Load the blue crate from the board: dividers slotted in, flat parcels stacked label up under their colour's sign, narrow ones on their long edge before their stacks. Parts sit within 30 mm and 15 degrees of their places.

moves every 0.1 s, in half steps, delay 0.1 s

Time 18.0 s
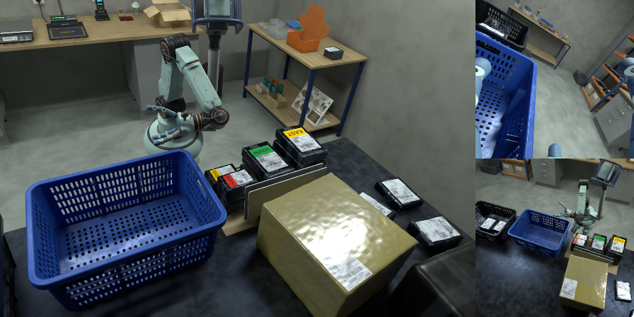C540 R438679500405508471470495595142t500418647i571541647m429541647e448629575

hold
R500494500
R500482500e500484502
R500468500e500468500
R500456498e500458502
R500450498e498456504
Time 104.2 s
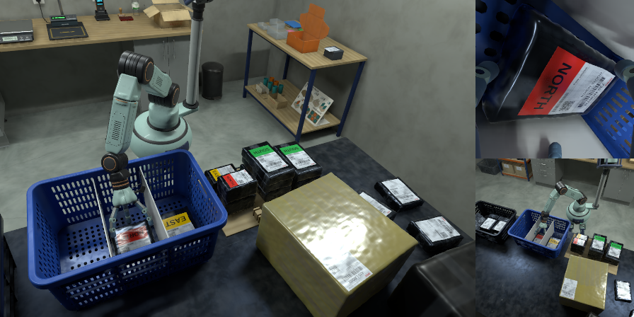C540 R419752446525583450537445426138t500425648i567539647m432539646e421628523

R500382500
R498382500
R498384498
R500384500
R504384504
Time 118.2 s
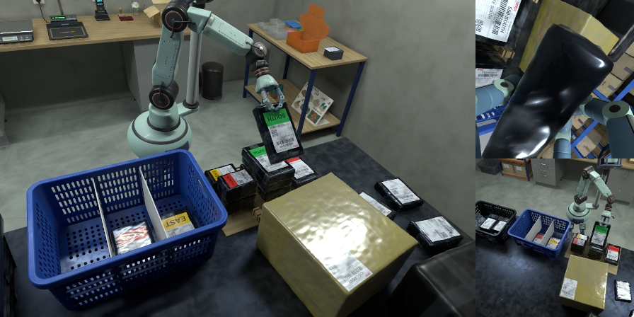C540 R549671533533570437531428438036t500453645i505515640m495515640e446599582

R426474426506500506500
R426474428508502506500
R424476428506502504500
R422478430506502504500
R420480430506500504500
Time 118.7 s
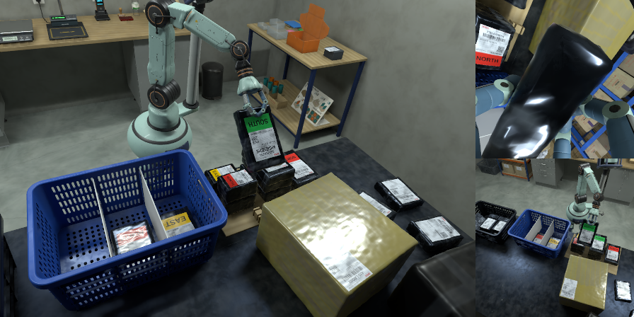C540 R531666514530575442534434433036t500453645i505515640m495515640e435597585

R418484432504500504500
R416486434502502504500
R414488438502502504500
R412490440502500502500
R410494444502500502500
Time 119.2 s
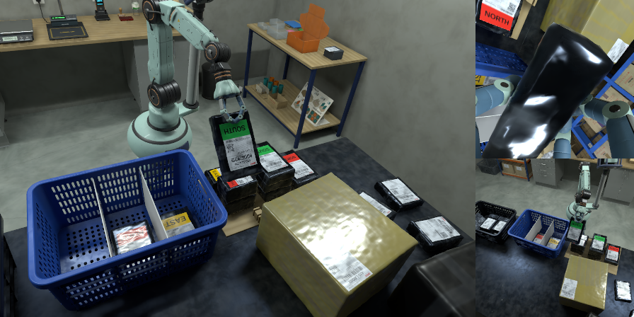C540 R508663495528579446536439429036t500453645i505515640m495515640e431597591

R408496446502502502500
R408500448
R404502450500500502500
R406502452
R406502452500502502500
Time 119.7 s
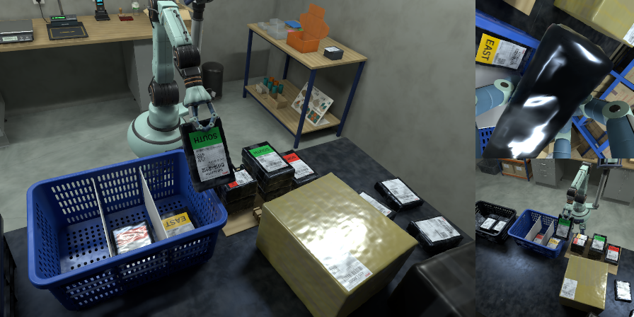C540 R481663478528581448536441428036t500453645i505515640m495515640e435597593

R406504450
R406504450
R406504452500500502500
R404502452
R408502452500502502500
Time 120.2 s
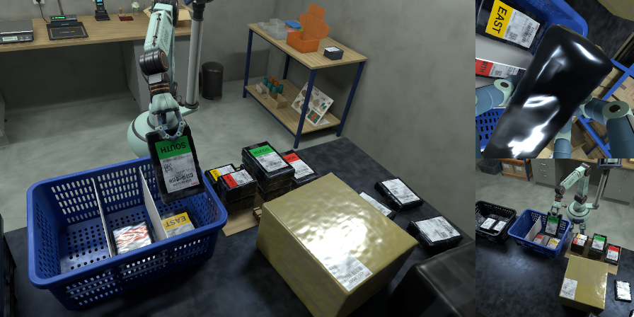C540 R457664465527582449536442427036t500453645i505515640m495515640e438597585

R406502450
R406502450
R406504450500500502500
R406504452
R406502452
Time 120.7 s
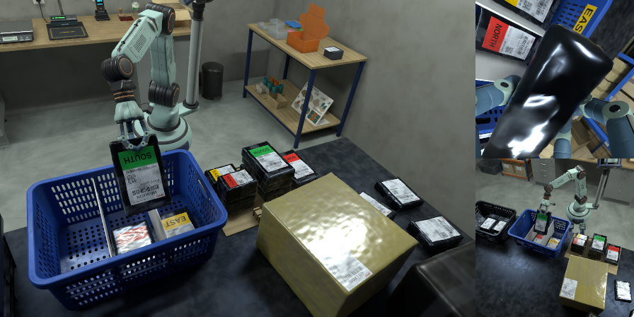C540 R429666450526583450537444426036t500453645i505515640m495515640e433601565

R406502450500502500500
R406502450
R406502450
R406502450
R408502452
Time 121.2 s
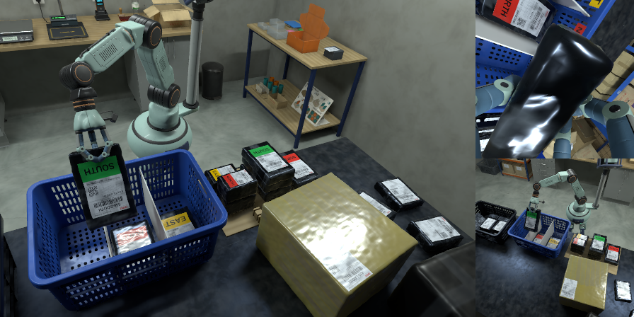C540 R405667437526583451537444426036t500453645i505515640m495515640e424607551

R414500454500502500500
R420500458
R430500462
R446500472
R462498480498500502500
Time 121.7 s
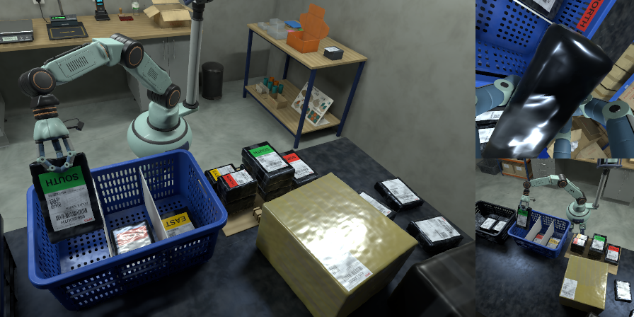C540 R384668425525584451537445425036t500453645i505515640m495515640e409619534

R482498490
hold
hold
hold
R504536494
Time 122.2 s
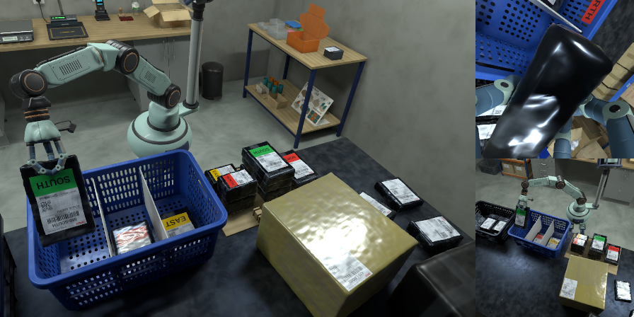C540 R380668423525584451537445425036t500453645i505515640m495515640e405624531

R508578486
R510594482
R510592482
R510592482
R510590482
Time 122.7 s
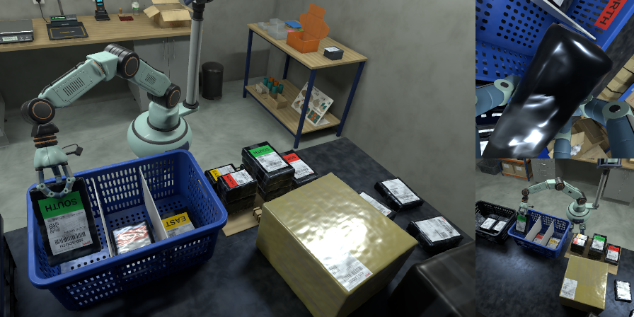C540 R382690418525584451537445425036t500453645i505515640m495515640e406627528

R512592482
R510592484
R508588484
R508580486
R506560490
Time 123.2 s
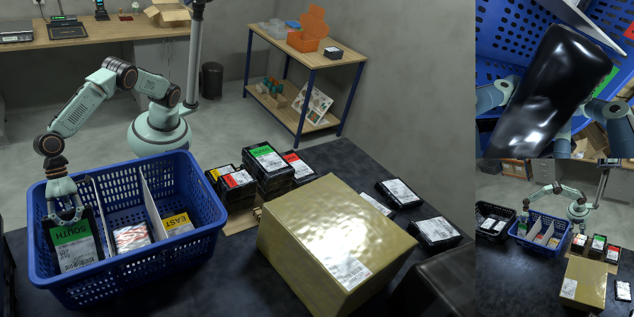C540 R385716414524584451537445425036t500453645i505515640m495515640e405635520

R504542494
R502530498
R502528498
R502516498
R500502500
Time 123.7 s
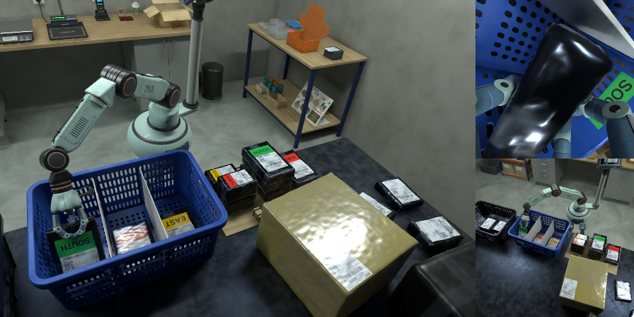C540 R386728412524584451537445425036t500453645i505515640m495515640e405641516

hold
hold
R500502500t500529493i485486487m515486488
R502504498t500510499i495494497m505494497
R502504496t500499500i501500500m499500500
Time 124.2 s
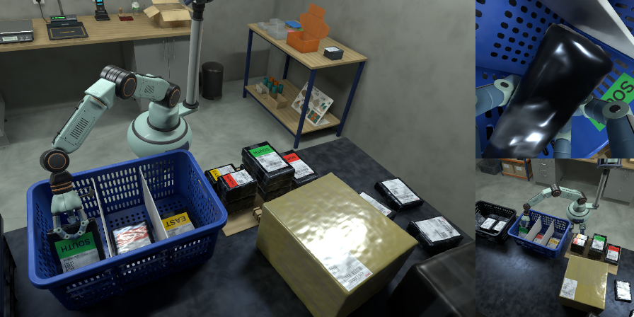C540 R386728412524584451537445425037t500453645i505515640m495515640e405641516

R502502498t500497500i503501500m497501500
R500504498t500496500i504502500m496502500
R502504496t500485500i528513504m472513505
R502506496t500469499i542517506m458517506
R502506496t500463496i550520505m450520505
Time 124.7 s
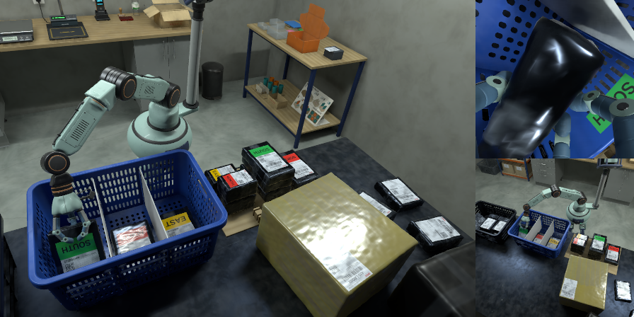C540 R387729411524583451537445425062t500440646i520522644m481522644e405643515

R502504496t500475497i537513502m463513502
R502504496t500493499i521507499
R502506496t500503502m491502499
R502506496t500507504i503501499
R502506496t500507503
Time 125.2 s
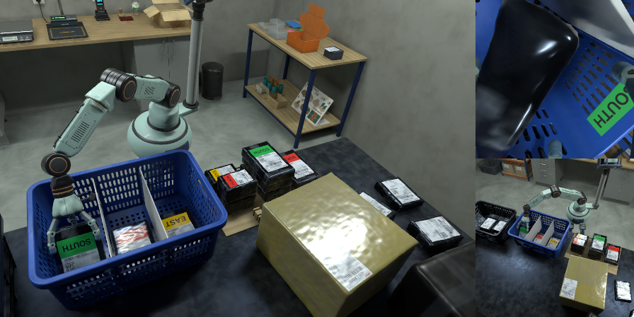C540 R387731410524583451537445425142t500410643i564538647m436538647e405644515

R500510498t500509504i501500500
R496522508t500508504i501500500
R492534520t500507503
R490538524t500505502
R490540522500498500500
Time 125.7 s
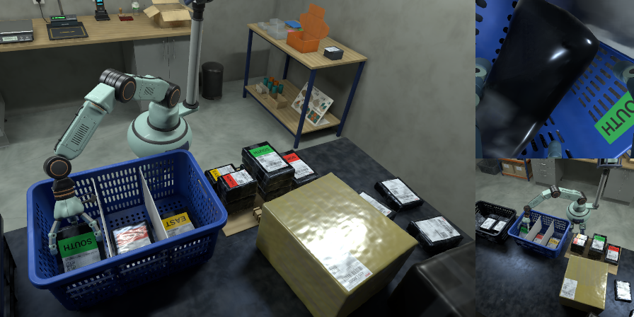C540 R386736413524583450537445425139t500419647i566538647m435538647e404644515

R490542520
R492542518
R492544516
R492544516t500501500
R494542514
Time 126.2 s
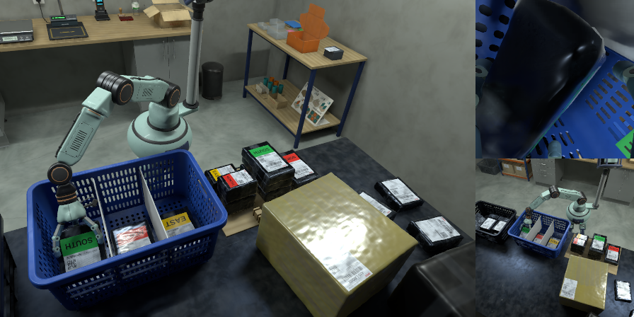C540 R383748418525583451537445425138t500420648i566538647m435538647e401647514

R496542512
R496538510
R496536508
R498530504t500503501i499499500m501499500
R500526502t500502500
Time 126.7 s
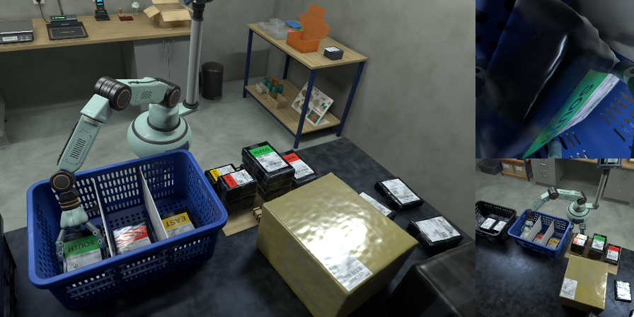C540 R382758421525583450537445425139t500419647i566539646m435538647e399651512

R500516500
Ri498499501
hold
Rt500506501i501500500m499501500
hold
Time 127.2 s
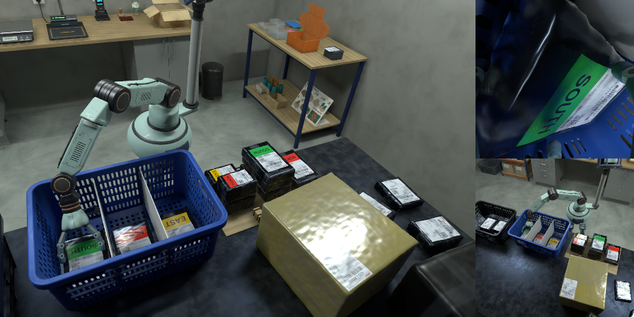C540 R382761421525583451537445425137t500420646i565537647m436537647e399653512

R500498502t500504501i503502500m497502500
R498498508
R494498514
R494498516
R494496516t500503501
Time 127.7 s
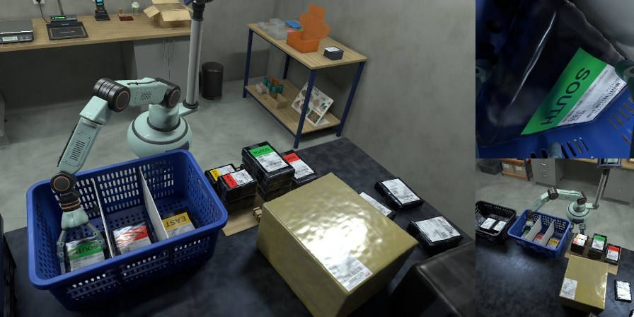C540 R380761424525583451537445425140t500422647i568539647m432539647e398652513

R494490516
R494474514t500499500
R496446510
R498420506
R500398502
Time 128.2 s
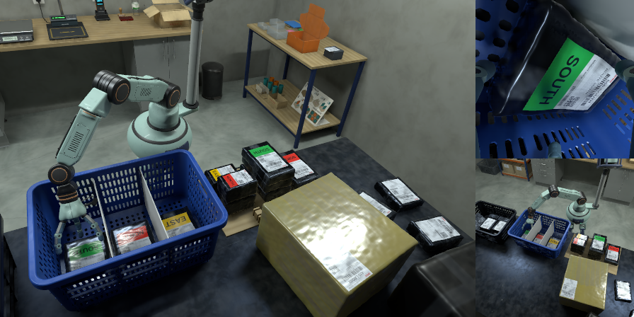C540 R379752426525583450537445425140t500422647i568539647m432539647e398646515

R500386500
R500384500
R500382500
R500382498
R500380500
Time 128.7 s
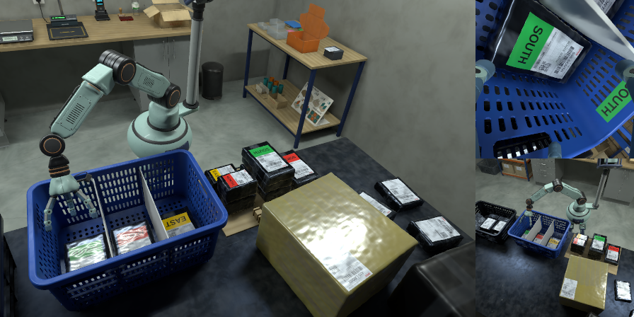C540 R379721427524583451537445425140t500422647i568539647m432539647e403631525

R506384504
R524396518
R552426540
R558456546
R534480526
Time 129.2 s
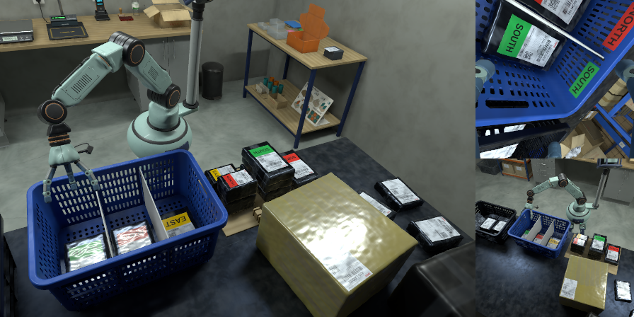C540 R386694432525583450537445426140t500422647i568539647m432539647e410618536

hold
hold
hold
hold
hold
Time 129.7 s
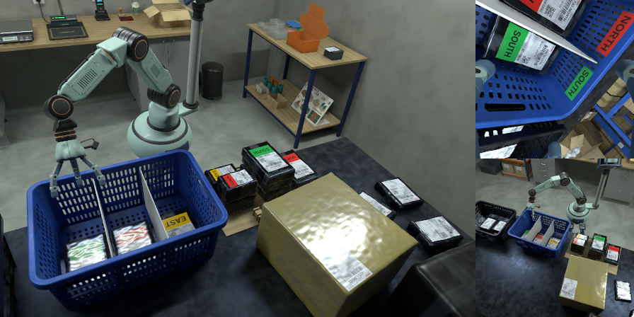C540 R389693434525583451537445425140t500422647i568539647m432539647e413615539

R544502530500498500500t500502500i499499500m502499500
R590502562500496498500t500511500i490494500m510494500
R610498576500494500500t500511500
R610498576500492500500t500509499i491495499m509495499
R606502572500492498500t500505499i492495499m508496499
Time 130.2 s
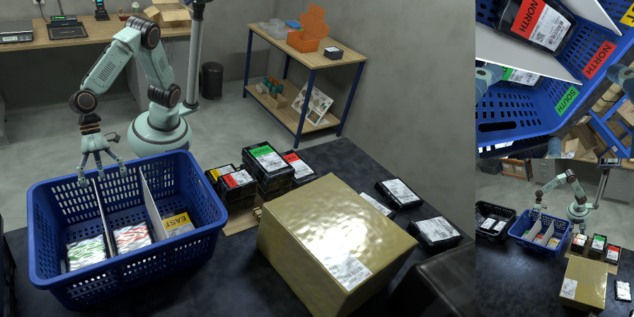C540 R407693448526583451540444427119t500432647i559534647m442534647e422607549

R604502572500494498500t500504500i497498500m504498500
R606500574500492500500t500505500i496498500m503498500
R608500574502492500500t500496500m503498500
R608502574502492498500t500500499m501499500
R606500572500492498500t500499500m501499500
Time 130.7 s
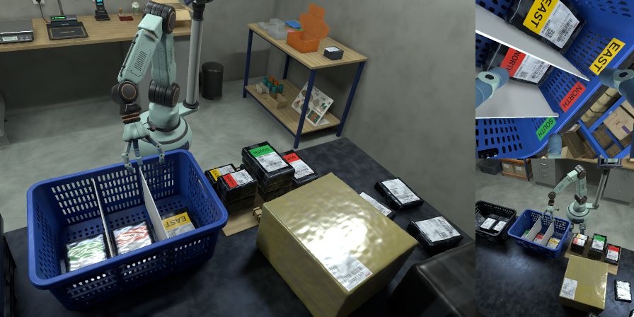C540 R437693468529583452544444430107t500436647i552531647m448530646e435599570

R604500572500494498500t500503500i498499500m501499500
R604500572500494498500t500504500i500499500m500500501
R604500570500492498500
R604500570500492498500t500502500m499500500
R606500570500492498500
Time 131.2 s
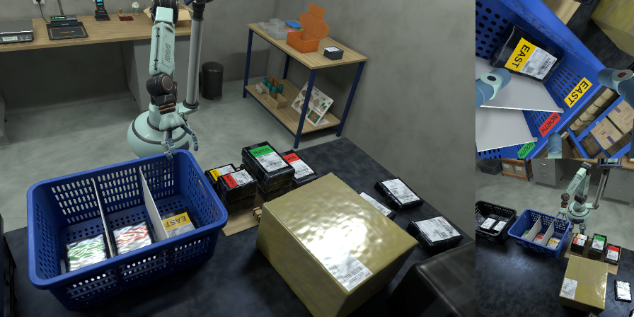C540 R465693489533582453547443433104t500440646i552530647m448530647e437597591

R608500572500492498500
R606500570500492498500
R606498570500492498500
R610498572502492498500
R610500572502492498500i500501500
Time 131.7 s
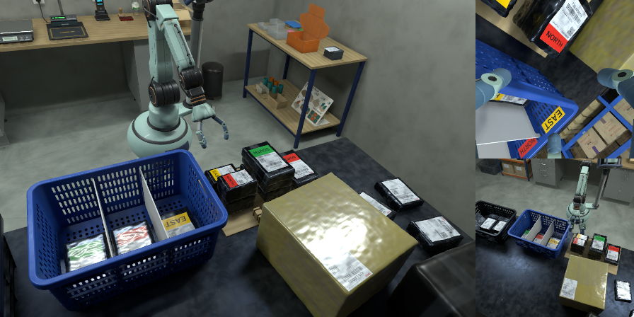C540 R494693509536582455551442436104t500440646i552529647m448530647e428597598

R612504572500492498500
R610506572500492498500
R610510572500492498500
R608514572500490498500
R608516574500490498500
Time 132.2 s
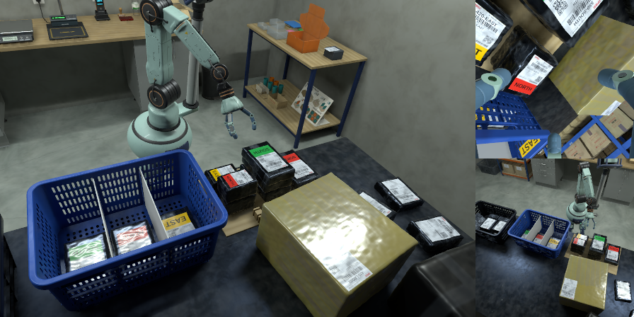C540 R526695532540581458556442441104t500440646i552530647m448530647e432597586

R608518574500490498500
R608522572500490496500
R608522572500490496500
R606522572498490498500
R606522572498492498500
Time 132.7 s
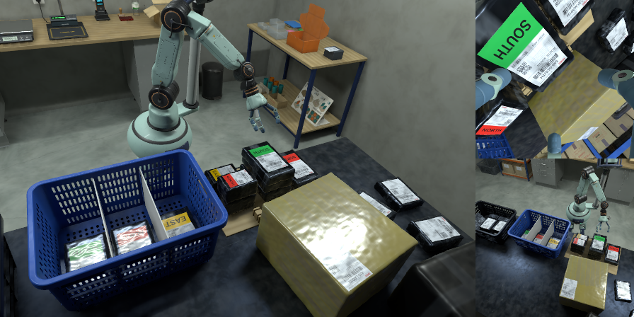C540 R552700551544581461559441445104t500440646i552530647m448530647e449599582

R606522572500492498500
R604524572500490498500
R602536568498490498500
R596552564498490498500
R580580552500490498500
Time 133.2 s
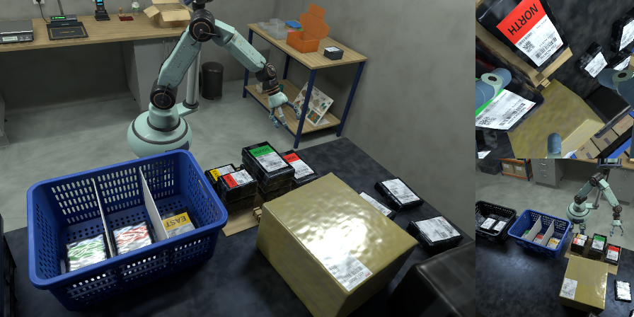C540 R579708572548580463563440451104t500440646i552530647m448530647e474608586

R562602538500490498500
R540618522498490498500
R524616510500492498500
R510578502
R502528498500498498500
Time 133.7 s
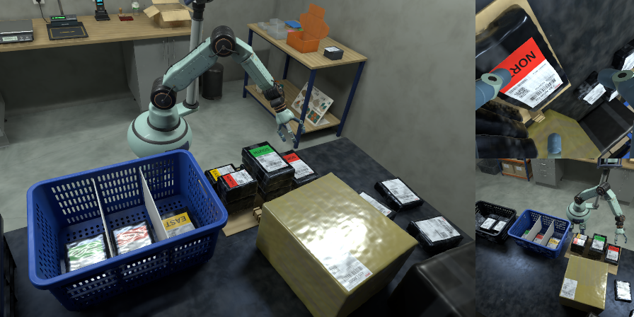C540 R591736580551579467566439456104t500440646i552530647m448530647e496624590

R498504498
hold
hold
hold
hold
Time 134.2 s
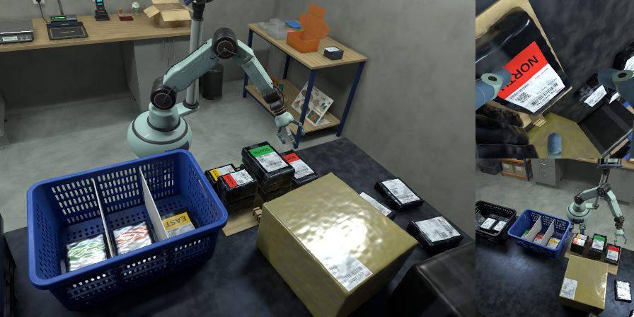C540 R591737580552579467566438457104t500440646i552530647m448530647e498626590

R526504454
R554512408
R564516388500502500500
R564514390
R562512390
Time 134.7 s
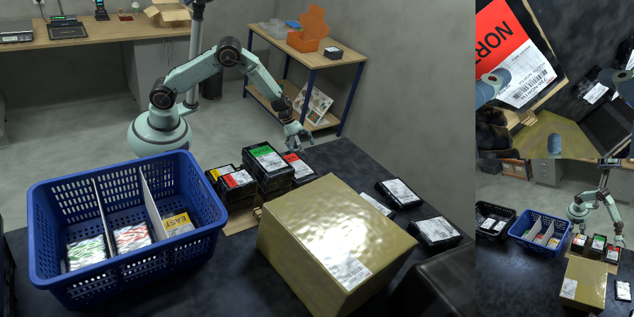C540 R604740559551579466566439456104t500440646i552530647m448530647e504635581

R562512390
R564512390500502500500
R564516390
R558524398498502498500
R550534412
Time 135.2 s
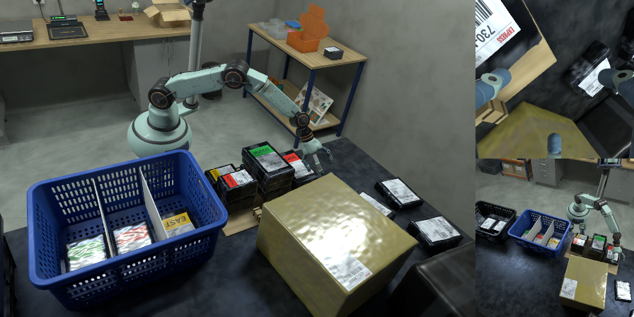C540 R621745530550579466566439455104t500440646i552530647m448530647e513655568

R534548440
R516556472
R498538508
R484516534
R476502548
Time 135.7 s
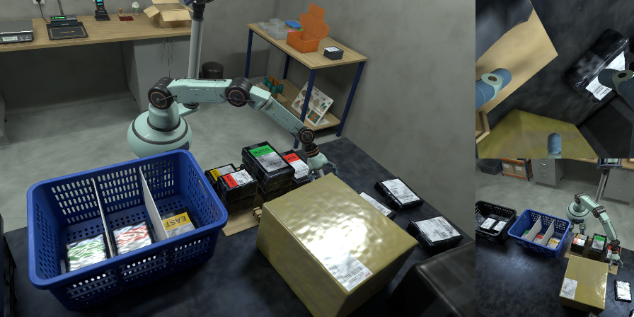C540 R625755524551579466565438455104t500440646i552530647m448530647e517668564

R476500550
R476502550
R476502548
R476502548t500498500
R476502548t500496500
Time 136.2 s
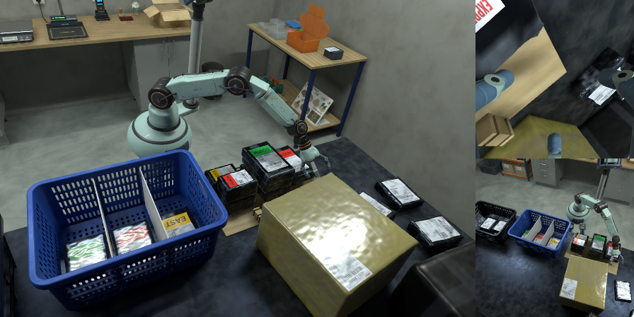C540 R617755538551578465565438456102t500443647i552530647m448530647e514655571

R478502548
R480496544t500495500
R486470526t500494499
R492442512
R480442530500508500500t500500499
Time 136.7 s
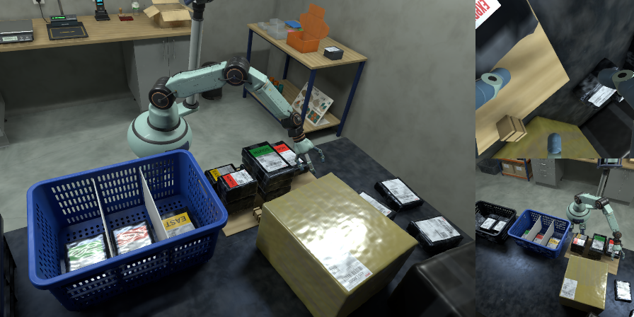C540 R613750547551578465565438456105t500438646i552530647m448530647e512649575

R460464560500514500500t500502500
R448486582498518498500
R442500592498522498500
R440506594498522498500
R438506592498522498500
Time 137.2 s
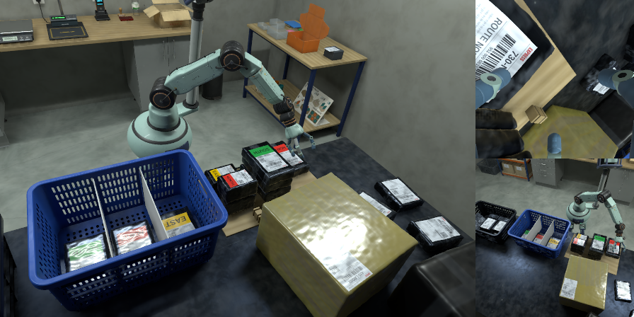C540 R600744566547577457556437447104t500439646i552530647m448530647e507637585

R438506592498522498500t500501500
R440506594498522498500
R440508592498522500500
R440508592498522500500
R440506592498522498500
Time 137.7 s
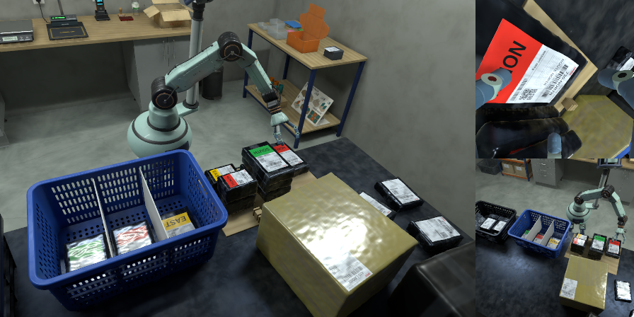C540 R582746591538575447543434438104t500440646i552530647m448530647e504633601

R444506584498520498500
R466504552498512500500
hold
R500500500
hold
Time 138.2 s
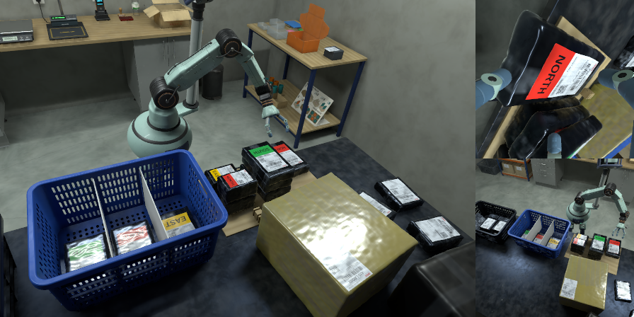C540 R572747605533574441535433435104t500440646i552530647m448530647e502634613

R500504502498500500500
R496528508486500492500
R490554514472498484500
R490564518464496480500
R490562518464496480500
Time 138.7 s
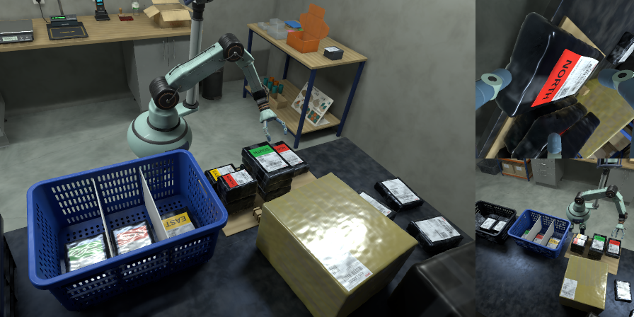C540 R571754606538562432530422445104t500440646i552530647m448530647e505641618

R494560508466498480500
R500554494468498482500
R512534474478498488500
R522514460488498492500
R524502454
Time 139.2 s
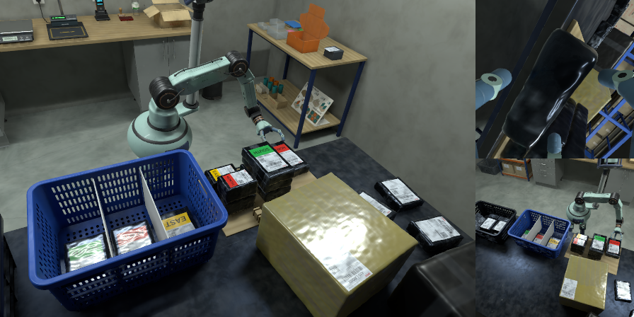C540 R572766604547536419518407469104t500440646i552530647m448530647e512664629

R522500458
R514498474
hold
hold
hold
